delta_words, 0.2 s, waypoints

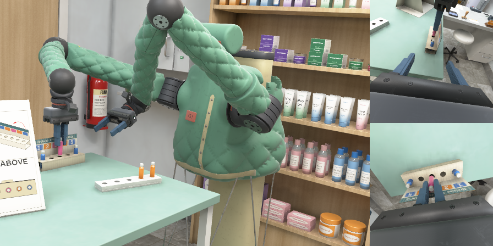R -395 385 1473, 0 100 1, -61 0 -79, 14. L -271 368 1631, -54 46 -71, -79 1 61, 80. Camera 467, 2 19 98, 100 -8 0

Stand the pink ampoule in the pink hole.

R left 1 down 5 near 1 tipnear 1 close 4 L right 0 tipaway 1
